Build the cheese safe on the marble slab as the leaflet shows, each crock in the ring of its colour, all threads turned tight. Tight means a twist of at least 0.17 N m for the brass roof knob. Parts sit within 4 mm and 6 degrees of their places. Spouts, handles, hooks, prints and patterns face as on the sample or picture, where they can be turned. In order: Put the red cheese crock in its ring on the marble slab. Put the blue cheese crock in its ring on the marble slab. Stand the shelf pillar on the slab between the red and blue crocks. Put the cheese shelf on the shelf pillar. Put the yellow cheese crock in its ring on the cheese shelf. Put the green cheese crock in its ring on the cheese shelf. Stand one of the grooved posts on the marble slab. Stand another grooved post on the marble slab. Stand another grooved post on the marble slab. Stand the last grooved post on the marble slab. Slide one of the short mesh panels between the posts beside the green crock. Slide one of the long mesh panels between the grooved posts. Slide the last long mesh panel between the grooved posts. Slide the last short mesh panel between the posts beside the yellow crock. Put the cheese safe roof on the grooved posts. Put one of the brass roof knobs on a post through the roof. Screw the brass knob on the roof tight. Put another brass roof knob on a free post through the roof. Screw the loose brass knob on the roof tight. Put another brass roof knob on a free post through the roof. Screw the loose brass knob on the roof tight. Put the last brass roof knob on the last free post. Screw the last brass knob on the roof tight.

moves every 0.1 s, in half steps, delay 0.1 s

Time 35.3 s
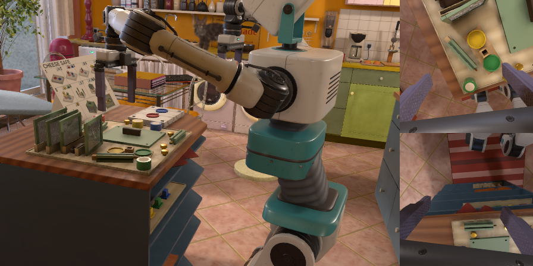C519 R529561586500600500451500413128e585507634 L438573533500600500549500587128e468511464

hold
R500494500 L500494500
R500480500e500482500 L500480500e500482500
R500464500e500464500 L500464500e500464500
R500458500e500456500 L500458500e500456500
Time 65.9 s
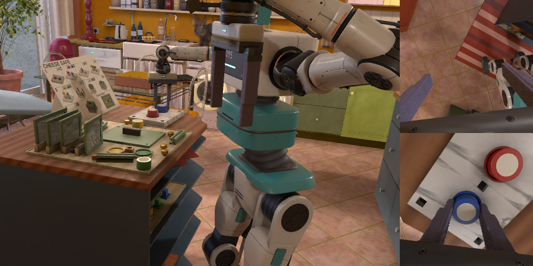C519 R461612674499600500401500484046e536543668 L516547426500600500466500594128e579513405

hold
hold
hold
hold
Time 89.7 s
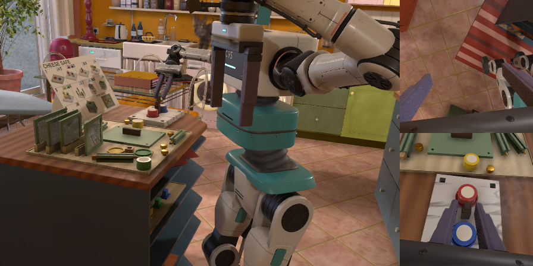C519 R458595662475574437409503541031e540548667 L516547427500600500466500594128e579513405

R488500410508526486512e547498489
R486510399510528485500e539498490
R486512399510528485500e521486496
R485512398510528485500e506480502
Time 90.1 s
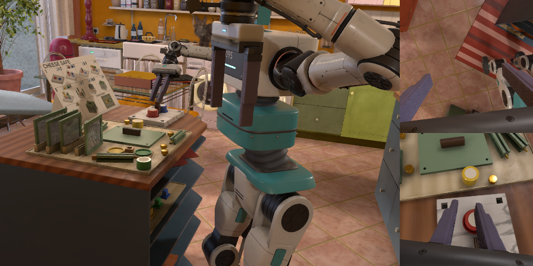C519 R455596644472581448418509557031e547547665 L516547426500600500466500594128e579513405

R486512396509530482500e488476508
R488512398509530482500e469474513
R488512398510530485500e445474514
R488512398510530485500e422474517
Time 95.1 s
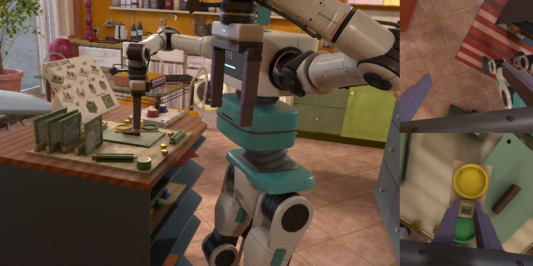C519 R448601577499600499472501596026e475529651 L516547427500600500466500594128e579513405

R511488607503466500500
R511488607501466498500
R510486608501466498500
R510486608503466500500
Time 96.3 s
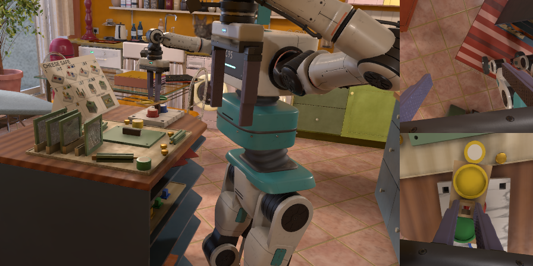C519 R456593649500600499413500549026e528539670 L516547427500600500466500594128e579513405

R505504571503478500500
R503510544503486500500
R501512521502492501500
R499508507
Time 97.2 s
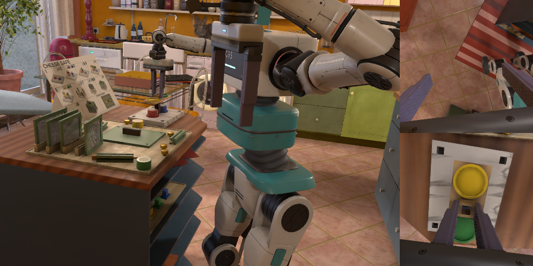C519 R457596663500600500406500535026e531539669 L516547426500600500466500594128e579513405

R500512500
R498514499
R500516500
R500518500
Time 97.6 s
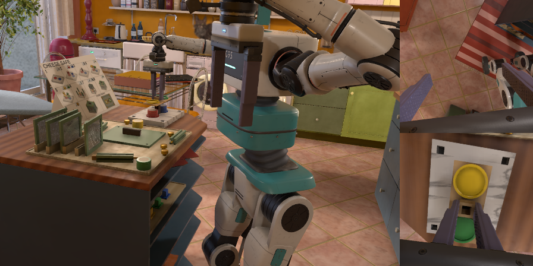C519 R457598663500600499406500534026e531539669 L516547426500600500466500594128e579513405

R502522501
R502522501
R502518501
R502512501500500497500
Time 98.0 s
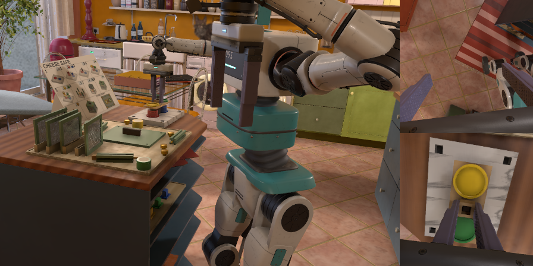C519 R457601663500600499406500534026e532539669 L516547426500600500466500594128e579513405

hold
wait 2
R502514501
R503516503
R503518503
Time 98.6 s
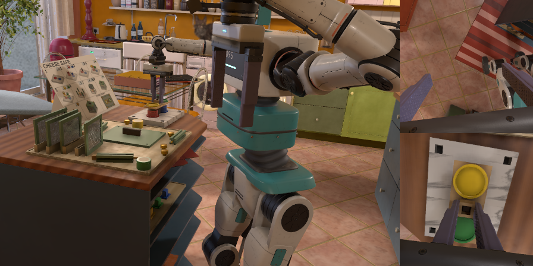C519 R457601663500600499406501534026e531538669 L516547426500600500466500594128e579513405

hold
R503520503
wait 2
R502510501
R500502500500500500515e506508499
R500500500
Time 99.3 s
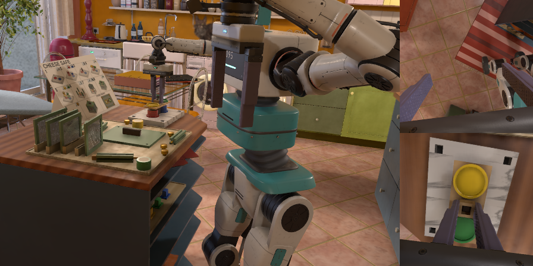C519 R457601663500600499406501534026e531539669 L516547426500600500466500594128e579513405

hold
hold
R500498500
R500490500
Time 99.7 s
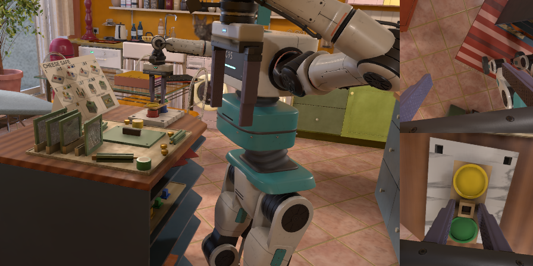C519 R457601663500600499406501534041e531539669 L516546426500600500466500594128e579513405

R500478497
R496466489497500500500
R492462478495502503522
R483476458491506505500
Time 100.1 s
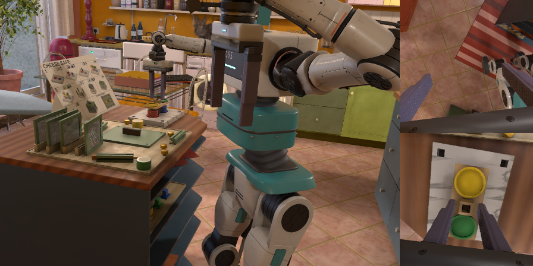C519 R456595661499600497406500535041e531539669 L516546426500600500466500594128e579513405

R475494436485508506500e480510499
R466512418482508506500
R460524406480510509500
R459530401478512511500
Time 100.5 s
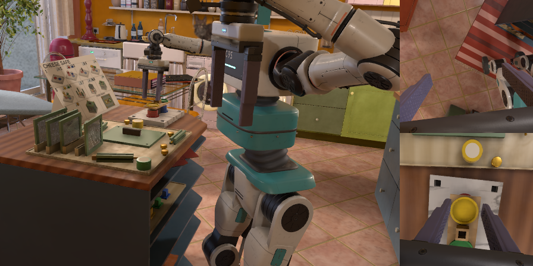C519 R449596643493599485409500541063e526540669 L516547427500600500466500594128e579513405

R460530403478510511500
R465530416481510511500e483504499
R473530432484508507500e486508499
R482524455488504506500
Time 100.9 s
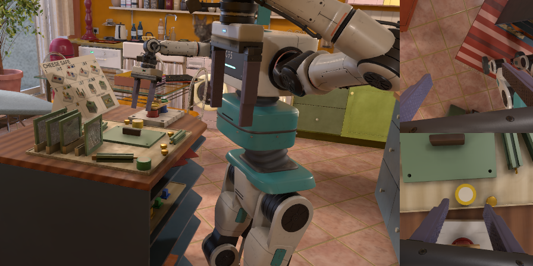C519 R442602626486595474412500547063e523540669 L516547426500600500466500594128e579513405

R489516476493502505500
R496510489
hold
hold
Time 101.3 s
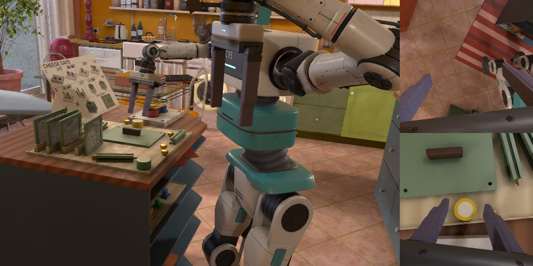C519 R440605621483594470413500549063e521540669 L516547426500600500466500594128e579513405

hold
R502504501
R499510502
R499522502
R500532500501502498500
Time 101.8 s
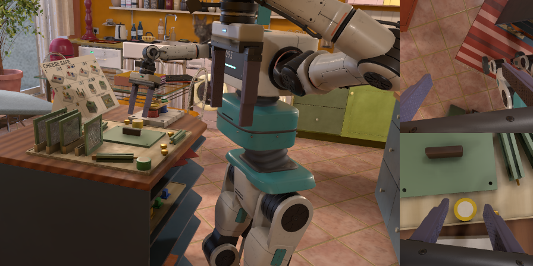C519 R440608621483594470413500549063e521540669 L516547426500600500466500594128e579513405

R500536500
R502534501
R502526501
R500516500
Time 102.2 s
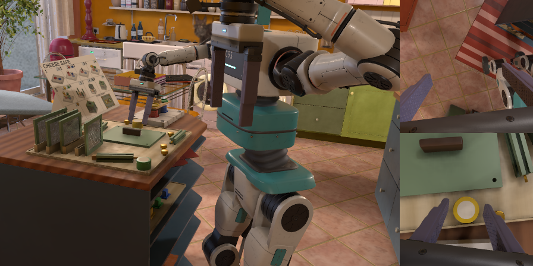C519 R440615622483594471413500549063e520539669 L516547427500600500466500594128e579513405

hold
hold
R500500500500500500474
hold
hold
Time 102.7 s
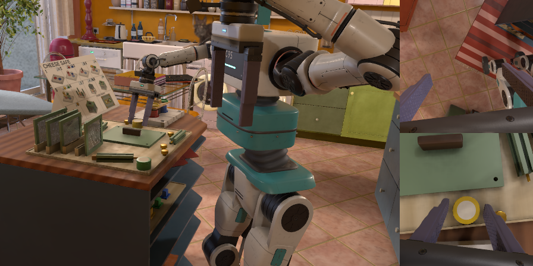C519 R440616622483594471413500549063e520539669 L516547426500600500466500594128e579513405

hold
hold
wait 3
R500488500
R502474501
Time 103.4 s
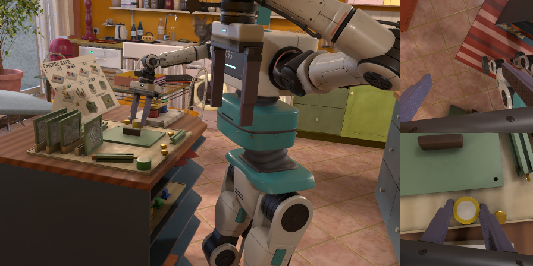C519 R440616622483594471413500549047e520539669 L516547427500600500466500594128e579513405

R502458504e508510499
R504442511500498500500
R512436530498494499500
R522440549498492499500
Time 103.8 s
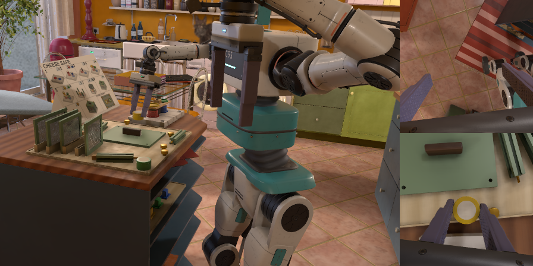C519 R441603625484594470412500548047e523540669 L516547426500600500466500594128e579513405

R528446567500490500500
R534452579500488500500e535512498
R534460582500488500500e531514497
R531470576500488500500e522508498
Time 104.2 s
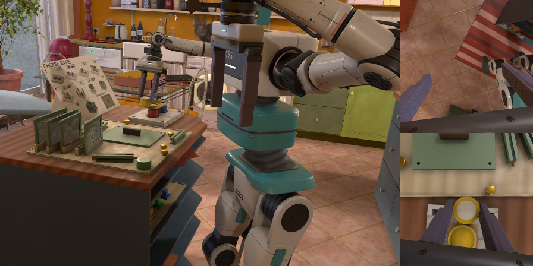C519 R447593639486594468409500541047e530542669 L516547426500600500466500594128e579513405

R525490559501490498500
R517508542501494498500
R508518522
R502520507
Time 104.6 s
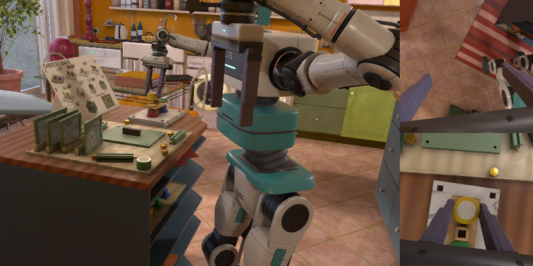C519 R452593651488594467406500535047e534543669 L516546427500600500466500594128e579513405

R500512503
hold
R500500500
hold
R500502500
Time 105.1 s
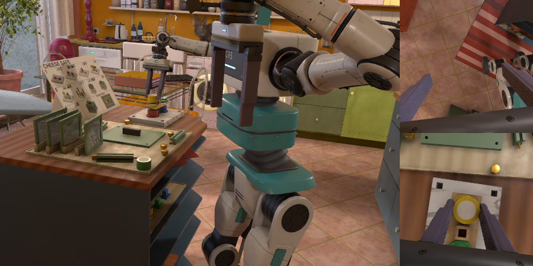C519 R452594651488594468406500535047e535543668 L516547427500600500466500594128e579513405

R500504500
R500508500
R500514500
R500518500
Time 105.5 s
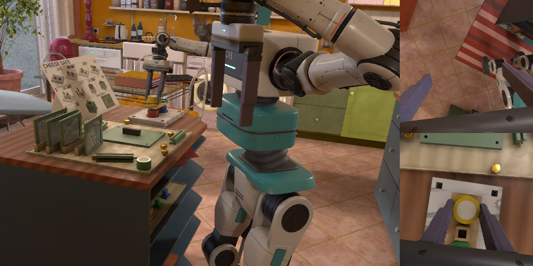C519 R452596651488594468406500535047e535543668 L516547426500600500466500594128e579513405

R500516500502500501500
R500510500
R501504498
hold
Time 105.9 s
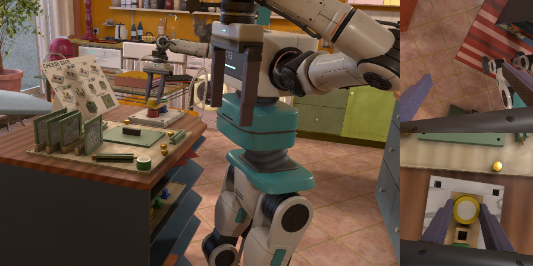C519 R453599651487594468406499535047e536543668 L516547426500600500466500594128e579513405

hold
R500500500500498500515
hold
hold
hold
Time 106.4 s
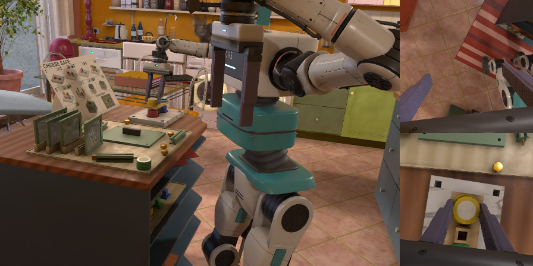C519 R453599651488594468406499535047e535543668 L516547426500600500466500594128e579513405

hold
hold
hold
R500490500e498508499
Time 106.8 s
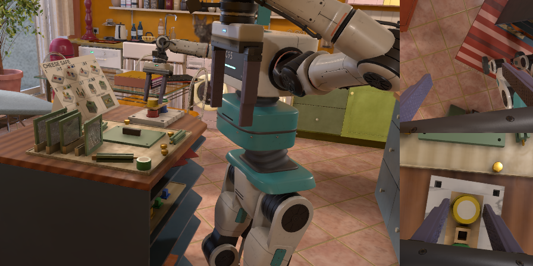C519 R453599651488594468406499535062e535543668 L516547426500600500466500594128e579513405

R498476499
R499462494500502500500
R502452488500504497500
R502456468501506498500
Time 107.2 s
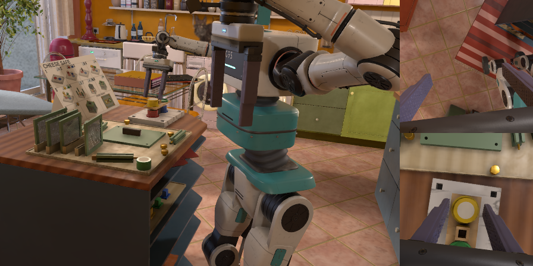C519 R453591650488594468407500536062e534543669 L516547427500600500466500594128e579513405

R503472446503510497500
R505492424504516495500e494500501
R506508410505518494500e489500501
R505514401505520494500e478494502
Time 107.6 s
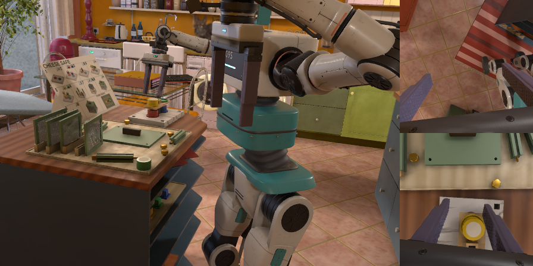C519 R453588637487595472410501545062e534542669 L516547426500600500466500594128e579513405

R506514400502520494500e469488503
R506516400502520494500e456484503
R506516400504520495500e440480501
R506516400504520495500e426478497
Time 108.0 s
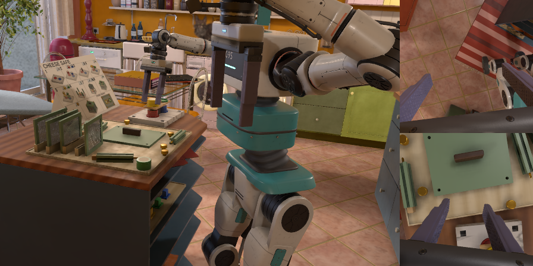C519 R455592612488597479419503559062e522538670 L516547427500600500466500594128e579513405

R508516401503522493500e411476492
R506516400503522493500
R506516400504520495500
R506516400504520495500
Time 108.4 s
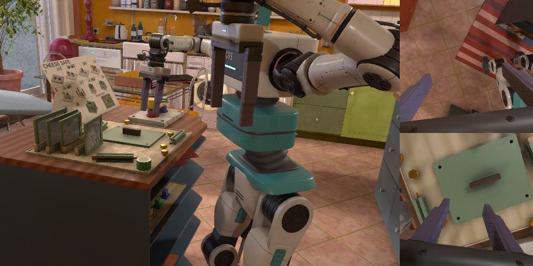C519 R456595589490598485430503571062e499533665 L516547426500600500466500594128e579513405

R508514401502522494500e377470439 Le498500499
R506514400502522494500e381466422
R506514400504520495500e384474404
R508516398505520494500e393486393
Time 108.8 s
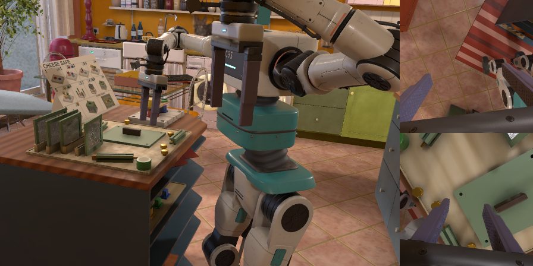C519 R457598570492599490441503580062e478528654 L516547427500600500466500594128e579513404

R508516398502522494500e411488387
R508516398502520494500
R509514399504520495500
R509514399504520495500
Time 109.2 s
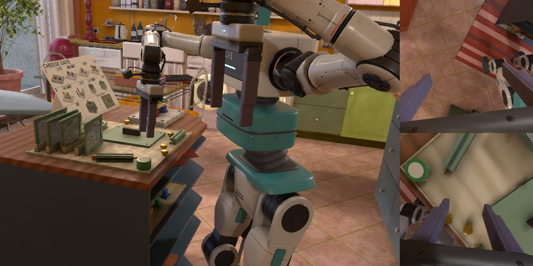C519 R459602547495600495454503589062e457525628 L516547426500600500466500594128e579514404

R508514401504520495500
R507514408502518494500
R506512420502516494500
R504508441503512497500
